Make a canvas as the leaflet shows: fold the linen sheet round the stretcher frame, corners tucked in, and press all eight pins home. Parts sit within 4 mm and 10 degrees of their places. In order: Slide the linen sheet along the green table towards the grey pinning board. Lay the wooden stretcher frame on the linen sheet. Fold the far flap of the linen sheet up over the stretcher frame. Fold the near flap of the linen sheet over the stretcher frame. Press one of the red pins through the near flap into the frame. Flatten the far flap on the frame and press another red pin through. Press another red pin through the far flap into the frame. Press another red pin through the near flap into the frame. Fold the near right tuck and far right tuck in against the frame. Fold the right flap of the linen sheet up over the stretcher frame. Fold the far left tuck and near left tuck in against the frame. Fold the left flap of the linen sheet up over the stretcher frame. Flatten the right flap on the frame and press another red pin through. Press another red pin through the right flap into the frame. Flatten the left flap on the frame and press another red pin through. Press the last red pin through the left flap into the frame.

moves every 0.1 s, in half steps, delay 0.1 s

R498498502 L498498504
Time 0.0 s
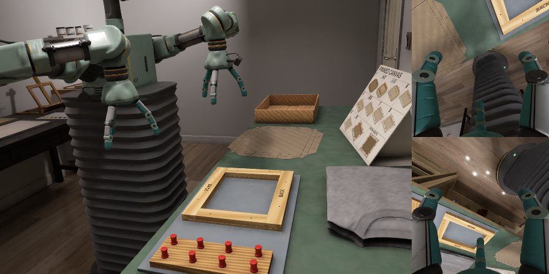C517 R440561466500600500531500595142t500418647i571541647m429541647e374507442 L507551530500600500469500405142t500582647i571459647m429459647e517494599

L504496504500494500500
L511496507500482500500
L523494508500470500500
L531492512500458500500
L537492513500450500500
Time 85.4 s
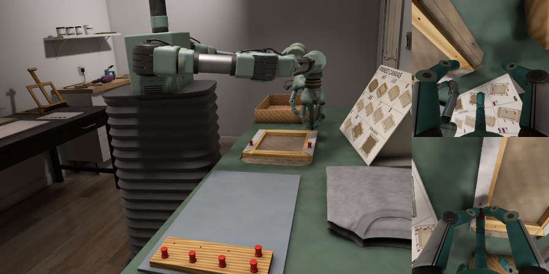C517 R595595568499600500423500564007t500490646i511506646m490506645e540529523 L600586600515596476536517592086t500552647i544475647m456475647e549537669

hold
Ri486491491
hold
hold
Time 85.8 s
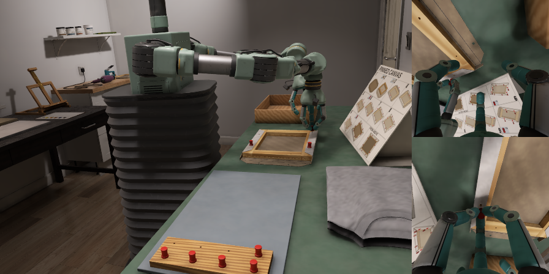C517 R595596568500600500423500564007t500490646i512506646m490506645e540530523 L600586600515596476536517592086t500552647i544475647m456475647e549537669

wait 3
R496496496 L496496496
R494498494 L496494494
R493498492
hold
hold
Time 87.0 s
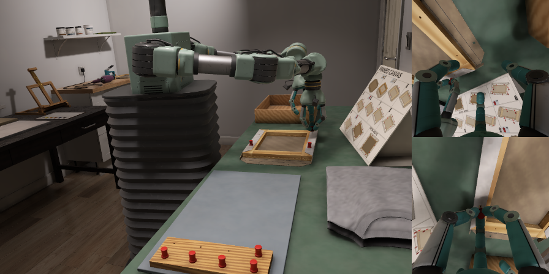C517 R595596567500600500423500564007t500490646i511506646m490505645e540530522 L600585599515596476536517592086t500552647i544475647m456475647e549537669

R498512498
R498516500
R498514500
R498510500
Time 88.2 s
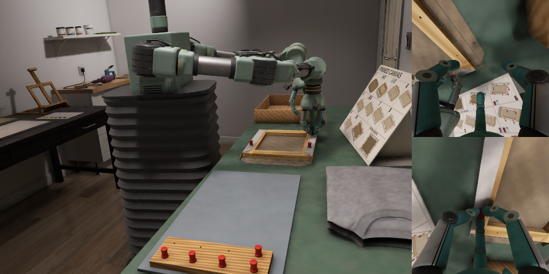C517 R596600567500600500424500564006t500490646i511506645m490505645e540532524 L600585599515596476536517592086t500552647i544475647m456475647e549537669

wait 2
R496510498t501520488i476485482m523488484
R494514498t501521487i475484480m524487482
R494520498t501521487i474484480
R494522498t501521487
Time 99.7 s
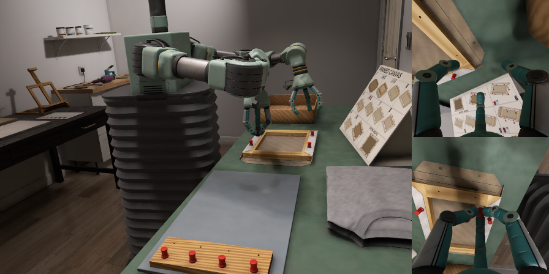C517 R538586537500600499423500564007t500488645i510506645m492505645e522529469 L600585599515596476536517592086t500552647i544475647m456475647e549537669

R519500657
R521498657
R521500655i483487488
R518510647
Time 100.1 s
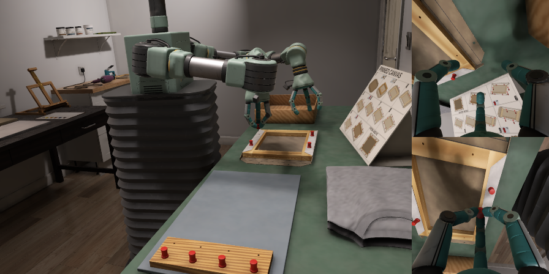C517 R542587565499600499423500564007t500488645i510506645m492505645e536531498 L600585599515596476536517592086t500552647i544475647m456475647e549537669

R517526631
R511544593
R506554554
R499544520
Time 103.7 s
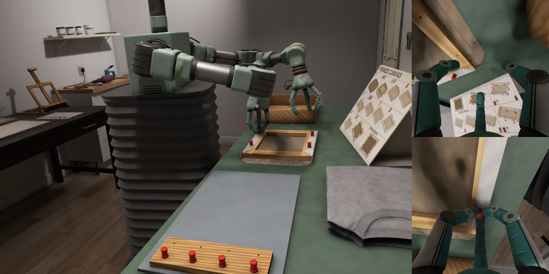C517 R545601586500600500423500564006t500488645i510506645m492504644e538540516 L600585599515596476536517592086t500552647i544475647m456475647e549537669

hold
hold
hold
R498512496t500515492i481488487m519489487 L494492528502500502500
R498504496t500505497i493496496m507496496 L488488561504500502500
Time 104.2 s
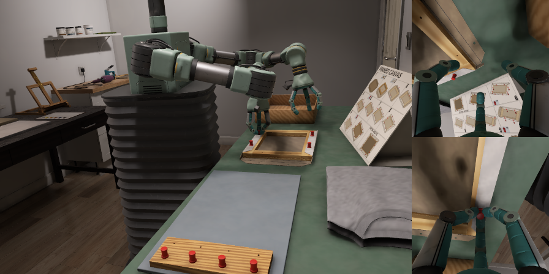C517 R545602586500600500423500564006t500488645i510507645m492505644e538541516 L600585599515596476536517592086t500552647i544475647m456475647e549537669

R498498496t500499500i501500500m499500500 L483482601506500504500
R496492496t500498500i501501500m499501500 L473478624508500503500
R496474496t500497500i502501500m498501500 L450478620511500507500
R498454494500502500500t500496500i503502500m497501500 L424480594515498509500
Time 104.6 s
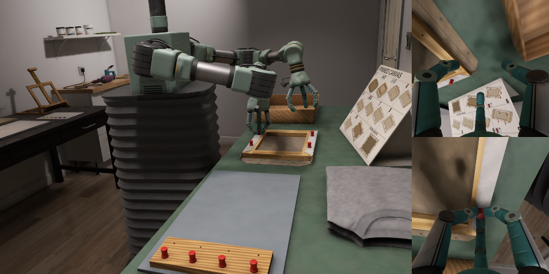C517 R545602586500600500423500564011t500486645i512508645m490506645e538540516 L598583614513597479536515592086t500552647i544475647m456475647e543533681

R505434480502508500500t500494501i505502501m493504501 L402490529517500509500
R515426461504518502500t500501502i500499502m500499502 L391500466519500509500
R529440432508530505500t500502501m501499501 L392508415517500509500
R542460407509540507500t500504501m503498501 L396512387517500509500
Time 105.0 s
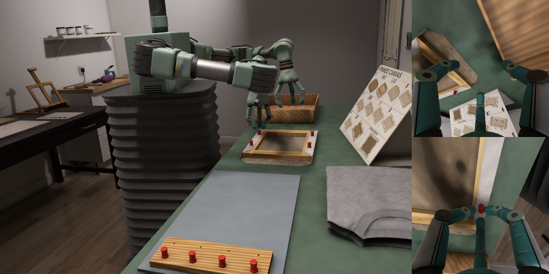C517 R547593583500600501427499568018t500483646i515509647m486508647e538535511 L584582619509599487535509593086t500552647i544475647m456475647e541531684

R546480390511546511500t500505500i495497500m504498500e475512400 L403516377515498507500
R550488386511548511500t500505500i495497500e469518400 L409516370512500505500
R550490386511550511500t500503499i495497498m505497498 L418518367510500505500
R550490384509550513500t500510495i487492492m514492492 L426518363
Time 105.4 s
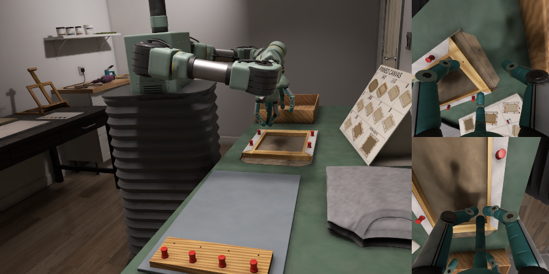C517 R554589567495600507445491583007t500489647i510506647m490506647e534537495 L569585601506600495534503594086t500552647i544475647m456475647e550534669

R550490384507550514500t500501500i499499500m501500500 L434518358506500504500
R550490384507550516500m498502502 L440518356504500504500
R550490384507550516500 L444518354504500504500
R552490384507550516500 L446520353504500502500
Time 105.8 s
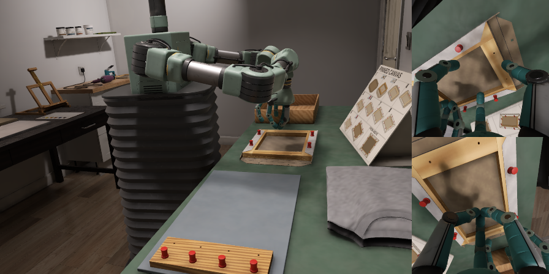C517 R561588552491599512466485593002t500490646i508504646m493504646e530537485 L560588582504600498534501594086t500552647i544475647m456475647e555537653

R552490384505550516500m499500500 L446520353504500502500e511508343
R552490384505550516500 L446520353504500502500e501502342
R552490386505550518500 L446518353e491498344
R550490386505548518500 L448518359502500502500
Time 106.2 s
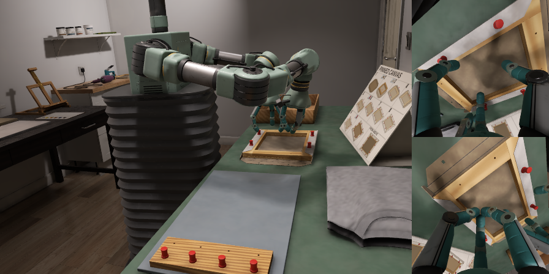C517 R569587534486597519494480598004t500490646i508504647m492505647e525536476 L552591560502600501534499594086t500552647i544475647m456475647e558538629

R550490388503548520500 L453516377502500502500
R548492390503546520500 L463512402
R543492405501540518500 L476506440
R535492425501532514500 L488502471500500500500
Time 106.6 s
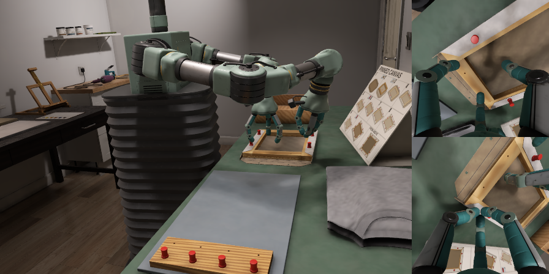C517 R578586515481595527524478595004t500490646i508504647m491505647e524532472 L544594538501600503534497594086t500552647i544475647m456475647e554539604

R521492454499522508500
hold
hold
hold
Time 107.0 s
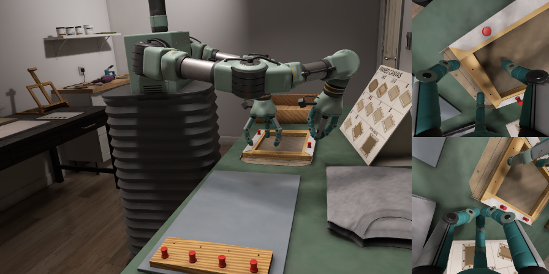C517 R582585507480594529536479591004t500490646i508504647m491505647e525530473 L544595535501600503534497594086t500552647i544475647m456475647e553539603

R496498500500500500500
hold
hold
hold
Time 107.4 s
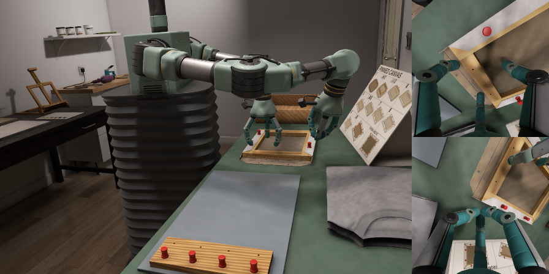C517 R582585506480593529536479591004t500490646i508504647m491505647e525530473 L544595535501600503534497594086t500552647i544475647m456475647e553539603

R498496504
L498498504
L498498506
L499498508
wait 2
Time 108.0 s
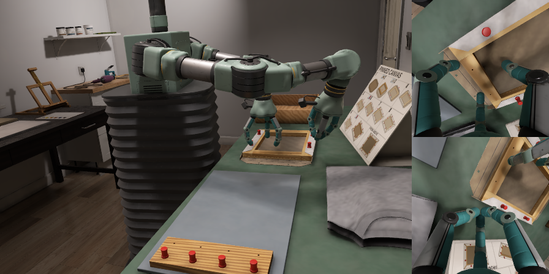C517 R582585507480593529536479591004t500490646i508504647m491505647e525530473 L544595536501600503534497594086t500552647i544475647m456475647e553539603

L498498502
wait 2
Rt500501500i500501500
Rt500512498i501502502m499500502
Rt500526494i502504506m498501505
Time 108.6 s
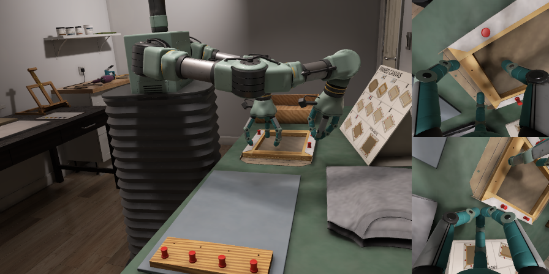C517 R582585507480593529536479591003t500493646i509505647m491505647e525530473 L544595536501600503534497594086t500552647i544475647m456475647e553539604

Rt500535488i504506507m490505509
Rt500532485i503505505m497501505
Rt500519489i497500501m497500503
Rm502498500
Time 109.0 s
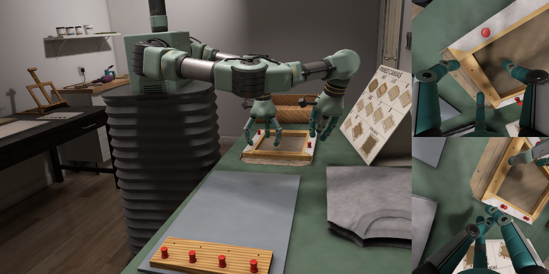C517 R582585507480593529536479591027t500527635i513512654m484509655e525530473 L544595536501600503534497594086t500552647i544475647m456475647e553539604

Rt500504497i500500501
Rt500496503i499498496m506497495
Rt500485510i499496483m505498482
Rt500474514i500496464m503499464
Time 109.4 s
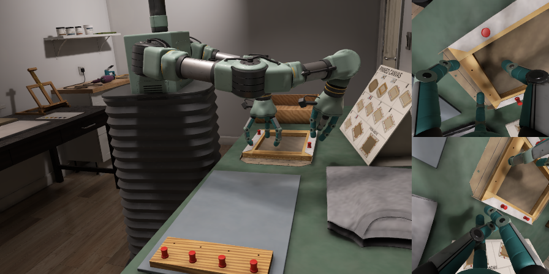C517 R582585507480593529536479591021t500529633i509509652m489506652e525530473 L544595536501600503534497594086t500552647i544475647m456475647e553539604

Rt500473512i505500459m496503459
Rt500480508i507504473m492506474
Rt500483509
Rt500494502i504503495m497503495
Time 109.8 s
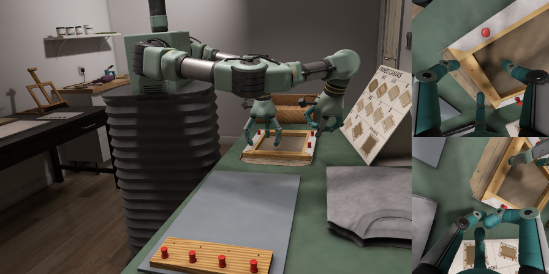C517 R582585507480593529536479591007t500502646i514508611m486508612e525530473 L544595536501600503534497594086t500552647i544475647m456475647e553539604

Ri503502497m498502497
Rm499501497 Lt500501500i502499500m499499500
Lt500513500i511493500m489493500
Lt500535496i529483496m471483496
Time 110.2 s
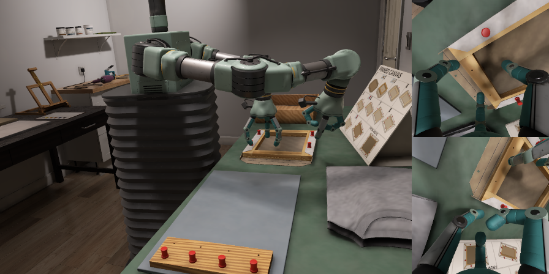C517 R582585507480593529536479591010t500500646i517510609m484510608e525530473 L544595536501600503534497594088t500552647i545474647m455474647e553539604

Lt500547486i542475487m457475487
Lt500541481i540477482m461477482
Lt500525484i525486484m475486484
Lt500510492
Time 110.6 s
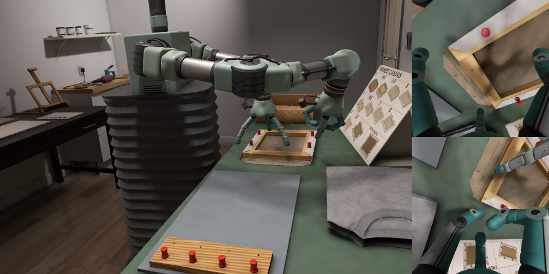C517 R582585507480593529536479591010t500500647i517510609m484510608e525530473 L544595536501600503534497594142t500600635i592447632m408447632e553539604

Lt500509493m496498496
Lt500506494
hold
R496508502 L498504502
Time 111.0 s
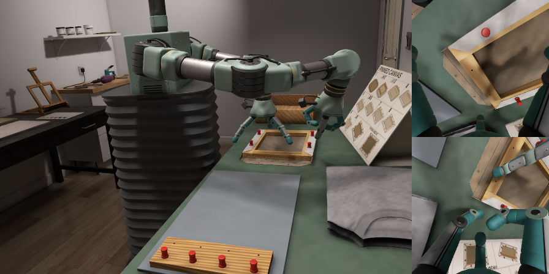C517 R582585507480593529536479591010t500500647i517510609m484510608e525530473 L544595536501600503534497594142t500609628i594446630m405445629e553539604

R496528502 L498518502
R496552502 L498536504e496516498
R496572500 L498550504e494522498
R498580500 L498556504e494524500
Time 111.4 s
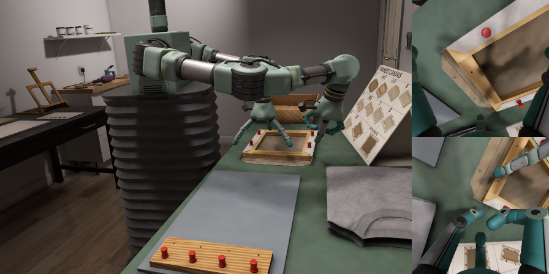C517 R582590507480593529536479591010t500500647i517510609m484510608e525532473 L544598536501600503534497594142t500609628i594446630m405445629e553540604

R498578500 L498556502
R496568502 L498548502
R496556502 L498540502
R490540505 L498528502
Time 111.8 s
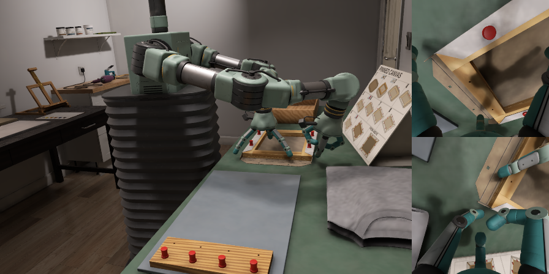C517 R582602506479593529536479591010t500500647i517510609m484510608e524539476 L544607536501600503534497594142t500609628i594446630m405445629e552544604

R478524506
R469510510 L504506500
R463502515 L514500493
R465498520 L525498488
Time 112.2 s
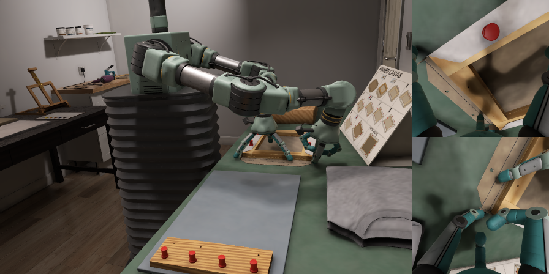C517 R579606507480594529536479591010t500500647i517510609m484510608e523543475 L544610536501600503534497594142t500609628i594446630m405445629e551547604

R474498524 L533496488
R486496525 L537496491
R498496524 L536496497
R503496520 L534498504
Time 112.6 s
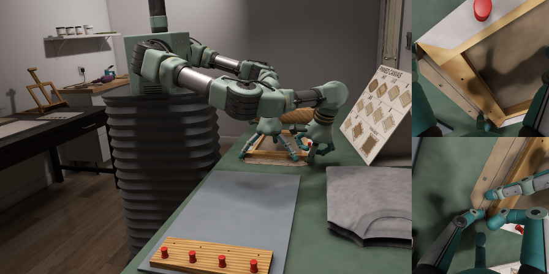C517 R576607510480594529536480591010t500500647i517510609m484510608e520544472 L549610534500600503534497594142t500609628i594446630m405445629e551546602

L529498508i502498498
L525498510
L521498509496500500500i502499498
R493490490 L515500509492500503500
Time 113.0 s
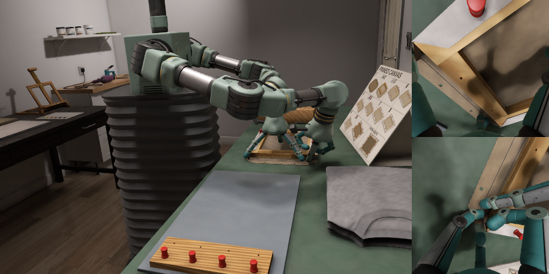C517 R576607512480593529536479591010t500500647i517510609m484510608e521545473 L554610535501600503534497594142t500609627i596444628m405445629e552545603

R486480469500500498500 L509506507486500505500
R471474456497502490500 L504510506482500505500
R451474457494502476500e428514423 L500512504482500505500
R429480467493504464500 L498512502484500505500
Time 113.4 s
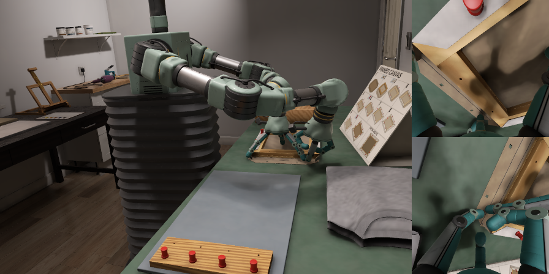C517 R575604507482594529536479591010t500500647i517510608m484510608e519544470 L555611535498600496534504594142t500609627i596444628m405445629e552547607

R412488478493506456500 L498514502484500505500i501501500
R399494493493506458500 L498518502
R385506516496504468500 L498520504486500505500
R384514534 L498520504t500498501i499500501
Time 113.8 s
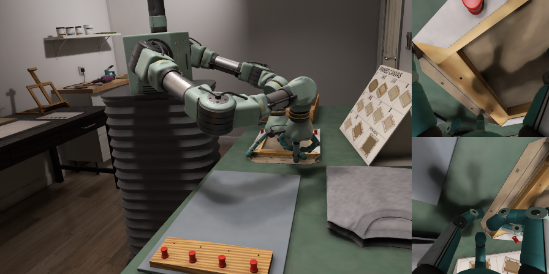C517 R562603504503597525534475591010t500500647i517510608m484510608e502548455 L555611535498600493534507594142t500610626i597445628m405445629e552549609

R397518539499500492500
R422514534
Lt500498501i498500501
R479504512 Lt500498501i498501501
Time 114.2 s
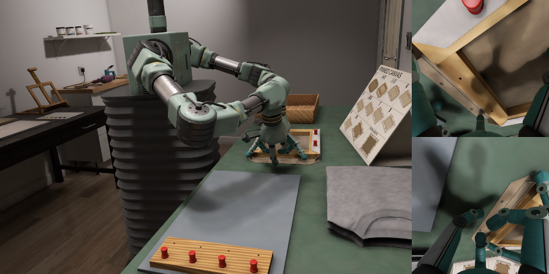C517 R547606509509597524533474591010t500500647i517510608m484510608e489553449 L555611535498600494534506594142t500610626i597444628m405445629e552548609

Lt500497501
Li498501501
hold
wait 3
R500498504
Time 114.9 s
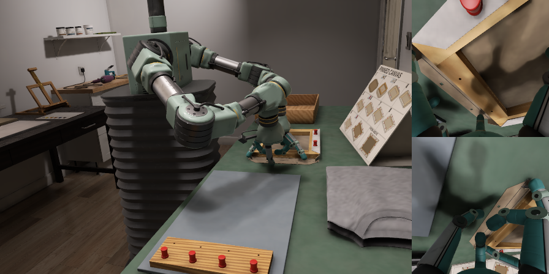C517 R545606509509597524533474591010t500500647i517510608m484510608e488553449 L555611535498600494534506594142t500609627i595444629m405445629e552548609

R502498504 Li500502501
Lt500498502
Li500502501
hold
hold
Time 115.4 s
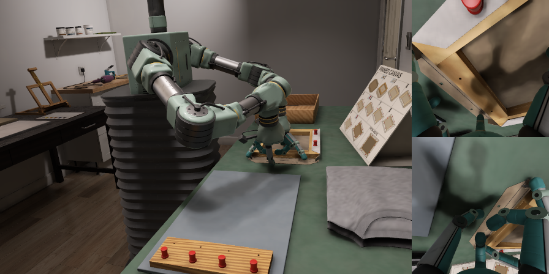C517 R546606509509597524533474591010t500500647i517510608m484510608e488553449 L555611535498600494534506594142t500610626i596445628m405445629e552548609

hold
R519500507500496500500
R537504507500492500500 Lt500496502
R547510509500490500500 Li498502502
R545512509500492500500
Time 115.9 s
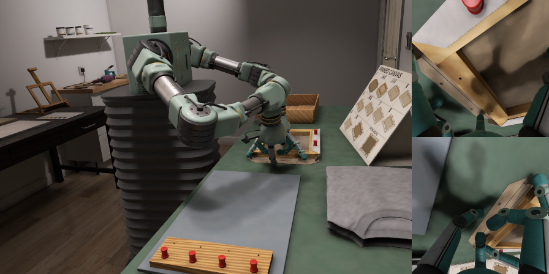C517 R548607510508597525531474591010t500500647i517510608m484510608e490553450 L555611535498600494534506594142t500610627i596445628m405445629e552548609

R531510512
R519506515 Li498501502
R509504519
R505502520 Lt500496502
